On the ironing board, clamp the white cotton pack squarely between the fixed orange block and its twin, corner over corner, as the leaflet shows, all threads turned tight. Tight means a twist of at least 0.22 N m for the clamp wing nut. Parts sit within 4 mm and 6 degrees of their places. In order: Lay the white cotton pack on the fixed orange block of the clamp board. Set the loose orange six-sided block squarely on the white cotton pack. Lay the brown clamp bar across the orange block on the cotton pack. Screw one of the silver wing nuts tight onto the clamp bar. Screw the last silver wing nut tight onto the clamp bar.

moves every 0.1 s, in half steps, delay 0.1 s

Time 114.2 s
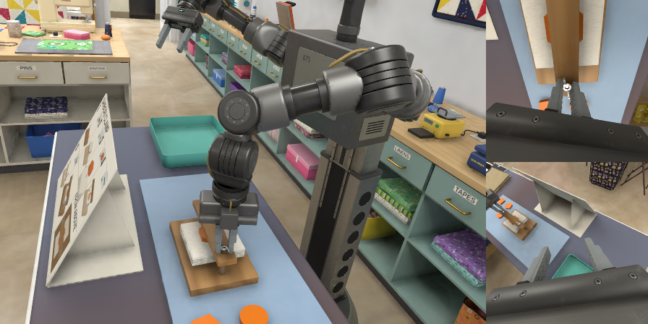C528 R454565530472571435408500540061e468535632 L507634397500600500600500495014e565540403

L500500500500532500500
hold
hold
hold
L500500500500488500533
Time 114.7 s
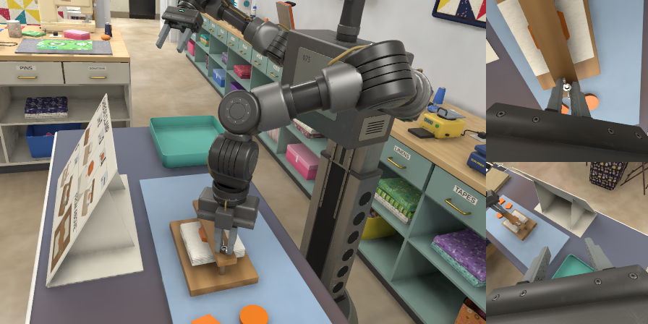C528 R454565530472571435408500540061e468535632 L507634397500600500598500481014e565539403

L500500500500472500500
L500500500500438500500
L500500500500406500500
L500500498500386500500
L500500498500382500500
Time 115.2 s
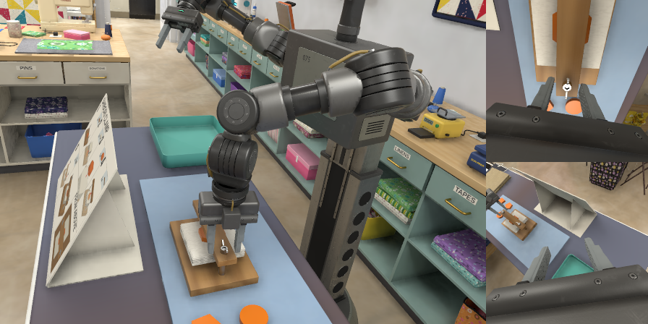C528 R454565530472571435408500540061e468535632 L507634397500600500592500539047e565543402

L500498500500384502500
L500500502500384502500
L500500500500384502500
L500500500500382500500e500502500
L500500500500384500500
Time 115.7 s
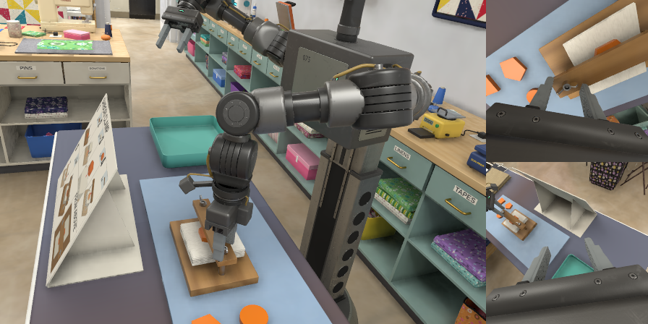C528 R454565530472571435408500540061e468535632 L507634397499600500515500599047e566548400

L500498502500384500500e496492504
L502500500500382500500
L500498500500384502500e498494502
L500502500500384502500
L500500500500392502500e496492504
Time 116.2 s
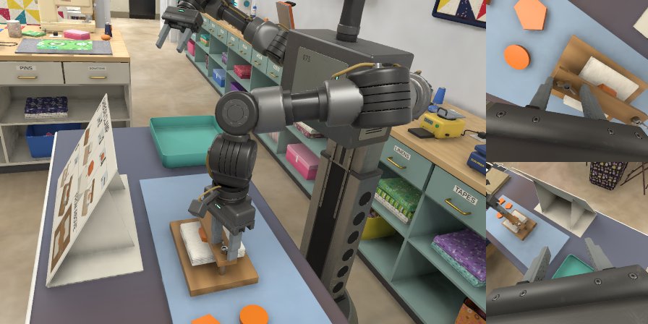C528 R454565530472571435408500540061e467535632 L507634397500600500432500573047e566547400

L502500500500428500500
L500498500500468500500
hold
hold
hold
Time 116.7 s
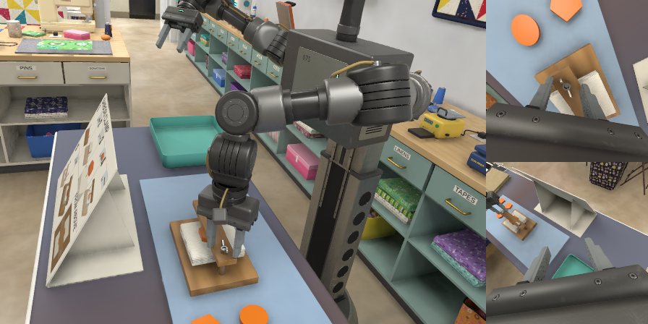C528 R454565530472571435408500540061e468535632 L507634397500600499408500539047e566546400

L500500500500502500460
L500498500500502500460
L500498500500500500460
L500500500500500500470
hold
hold
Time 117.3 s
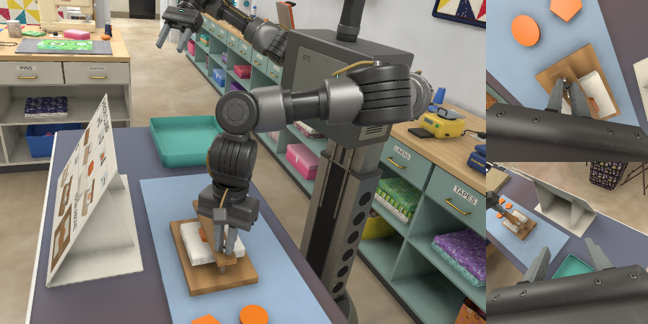C528 R454565530472571435408500540061e467535632 L507634397500600500408500539014e566546400

hold
hold
L500500500500516500500
L500500500500544500500
L500500500500566500500
L500500500500574500500e498484506
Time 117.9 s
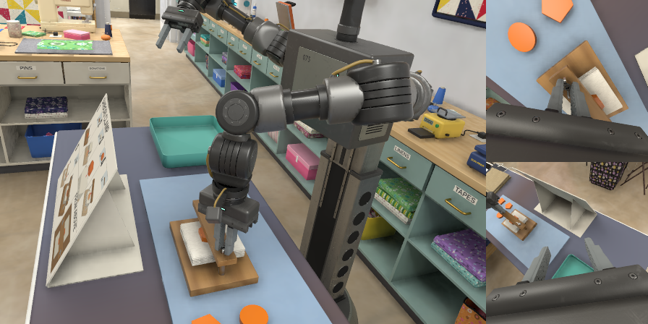C528 R454565530472571435408500540061e468535632 L507634397500600500421500561013e566545401

L500500500500574500500
L500500500500574500500
L500500500500576500500
L500500500500574500500e498496502
L500500500500574498500
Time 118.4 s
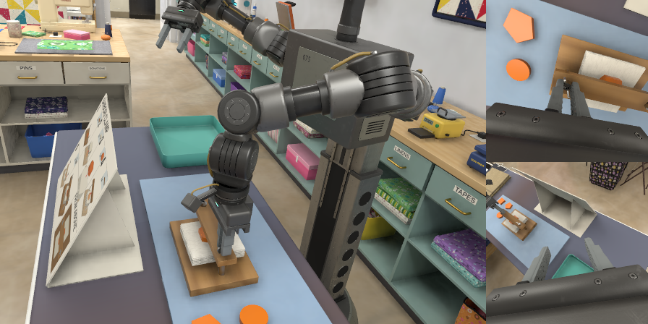C528 R454565530472571435408500540061e468535632 L507634397499600500468500595013e565542402

L500500500500576498500e500502500
L500500500500576500500
L500500500500576500500
L500500500500576500500e500500500
L500500500500576500500e502508496
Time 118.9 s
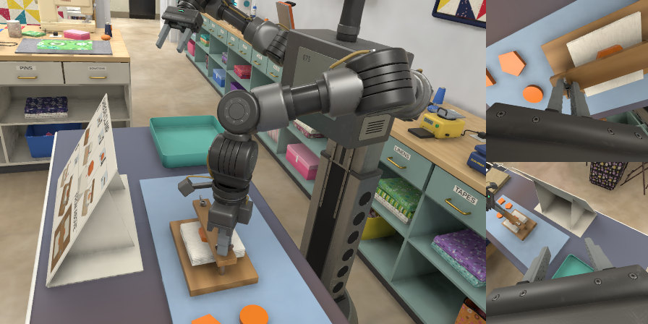C528 R454565530472571435408500540061e468535632 L507634397500600500538500592013e565542402

L500500500500574500500
L500500500500574500500e500506498
L500500500500576500500
L500500500500576500500
L500500500500576500500
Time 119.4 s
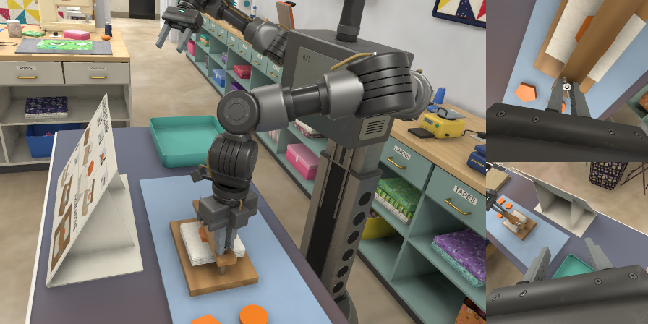C528 R454565530472571435408500540061e468535632 L507634397500600501586500550013e565542402

L500500500500576500500
L500500500500576500500
L500500500500576500500
L500500500500560500500
hold
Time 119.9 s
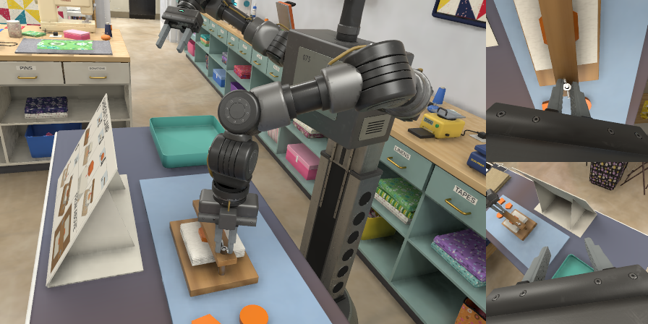C528 R454565530472571435408500540061e468535632 L507634397500600501600500494013e565539403

L500500500500510500500
hold
hold
L500500500500488500534
L500500500500470500500
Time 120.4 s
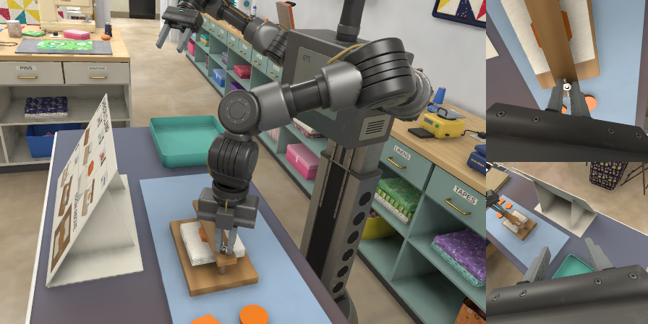C528 R454565530472571435408500540061e468535632 L507634397500600501599500488013e564539404

L500500500500436500500
L500500500500406500500
L500500500498390500500
L500500498498384500500
L500500498500384500500
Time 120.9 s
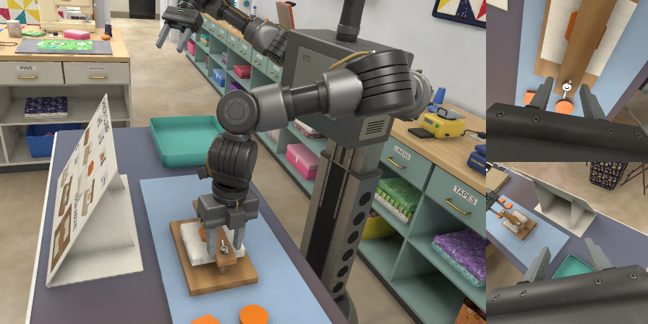C528 R454565530472571435408500540061e468535632 L507634397500600500579500561047e565543402

L502500500500384500500
L502500500500384500500
L502500500500382500500e502508496
L500500500500382502500e500498500
L500500502500384502500e500498500
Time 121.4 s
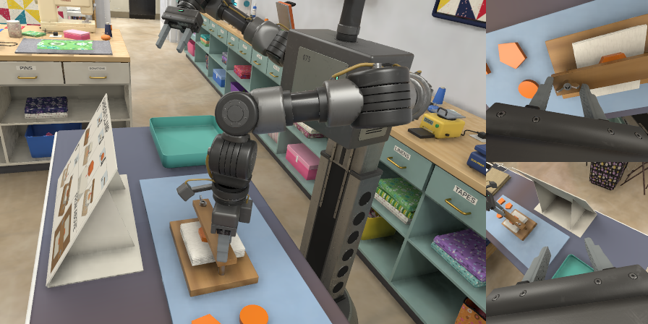C528 R454565530472571435408500540061e467535632 L507634397500600500491500600047e566547400

L500500500500384500500e500502500
L500498500500384500500e498498502
L500500500500384500500e498498502
L500500500500390500500
L500500500500428500500e500500500
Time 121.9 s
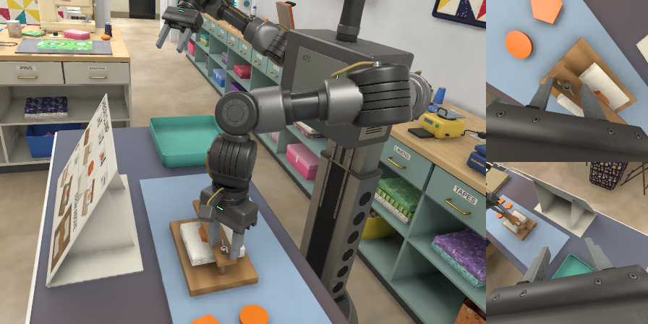C528 R454565530472571435408500540061e468535632 L507634397500600500412500547047e566547400

L502500500500470500500
hold
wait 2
L500500500500502500460
L500500500500500500460
L500498500500500500460
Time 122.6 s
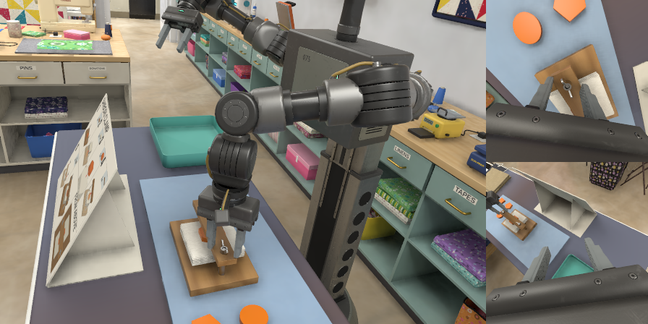C528 R454565530472571435408500540061e467535632 L507634397500600500406500535047e566547400

L500498500500500500460
hold
hold
hold
L500500500
L500500500500516500500
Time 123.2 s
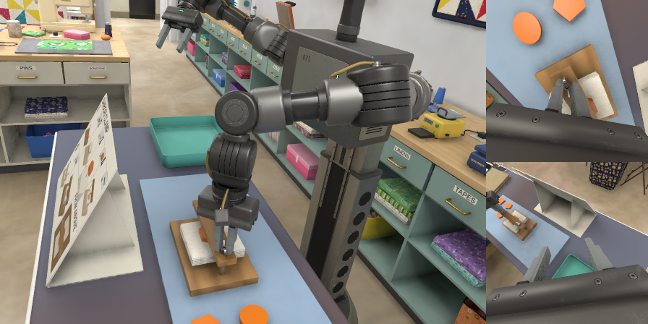C528 R454565530472571435408500540061e467535632 L507634397500600500406500535014e566547400

L500500500500544500500
L500500500500568500500
L500500500500576500500
L500500500500480500500
hold
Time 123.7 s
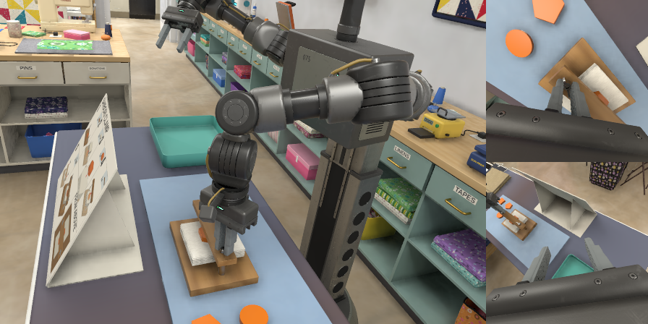C528 R454565530472571435408500540061e467535632 L507634397500600500425500566014e565545401

hold
hold
hold
L500502500500496500534
hold
hold
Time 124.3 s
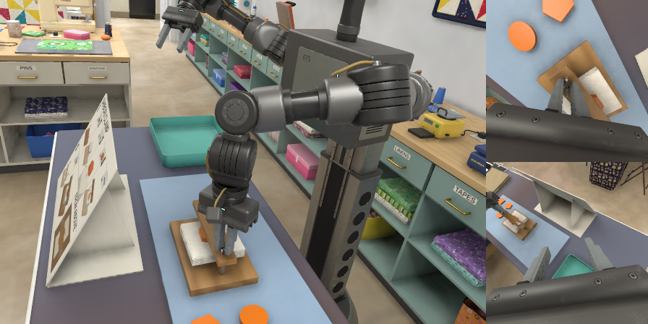C528 R454565530472571435408500540061e467535632 L507634397500600500413500550013e565546400

hold
hold
hold
hold
hold
L500496500
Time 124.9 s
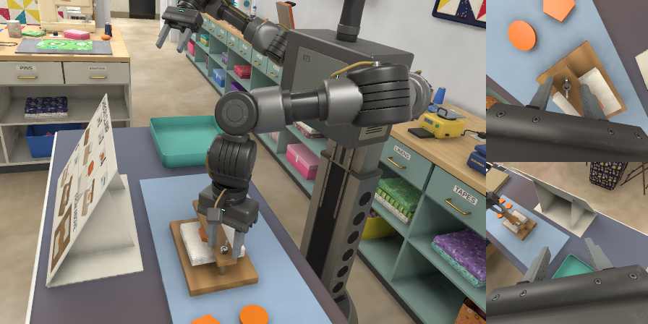C528 R454565530472571435408500540061e467535632 L507634397500600500413500548047e565547400

L500488500
L502474500
L506458504496500500500e512466504
L514442508492500502500e518444508
L526428519484500502500e530428511
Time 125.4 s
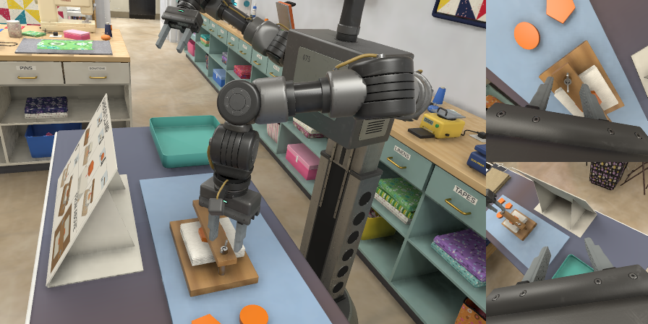C528 R454565530472571435408500540061e467535632 L508628397500600498412501548047e566543401

L541420527474500503500e540418513
L557420535464498505500e542410521
L563424539460498505500e535402537
L561432539462496505500e523406549
L551444533468496503500e511420552
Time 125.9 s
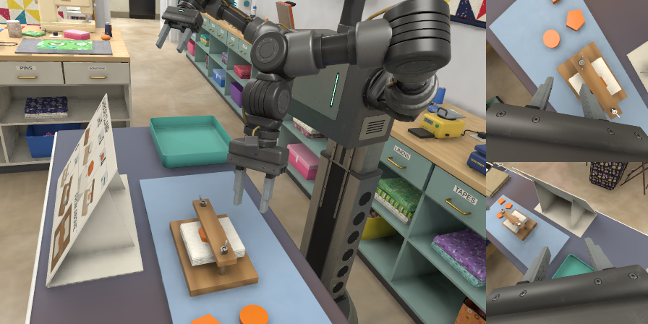C528 R454565530472571435408500540061e467535632 L521608406495595469412510545047e577518408

L536462523478496502500e503440546
L522478512486498500500e499462534
L510492506
hold
hold
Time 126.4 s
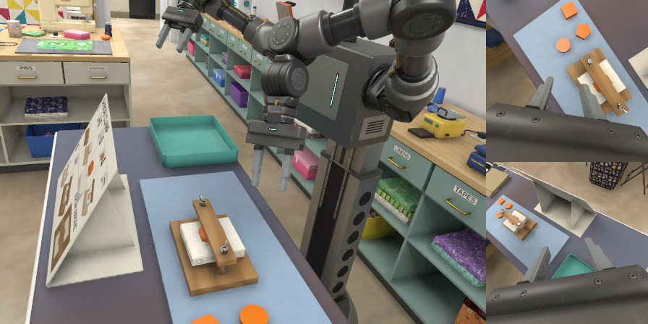C528 R454565530472571435408500540061e468535632 L527602409495591458411515542047e577509415

L500500500500500500500
hold
hold
hold
hold
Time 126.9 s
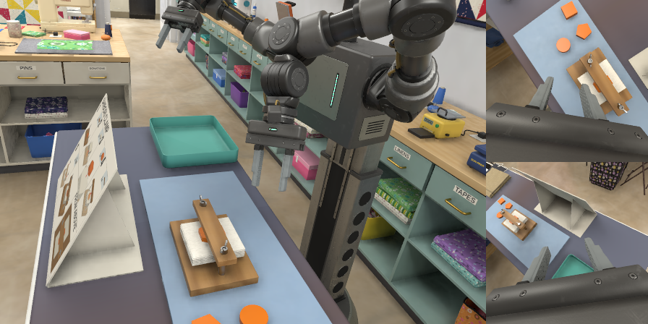C528 R454565530472571435408500540061e467535632 L527602409495591458411515542047e577509415

hold
hold
hold
hold
hold
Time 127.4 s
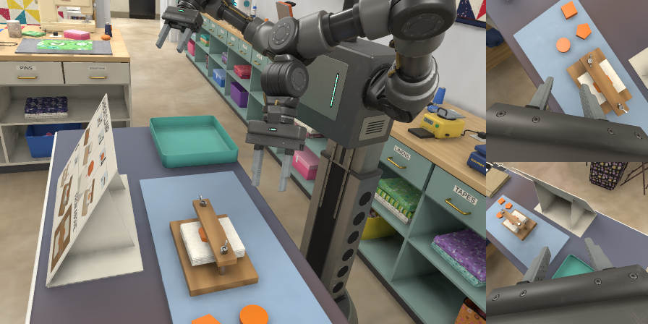C528 R454565530472571435408500540061e468535632 L527602409495591458411515542047e577509415

done
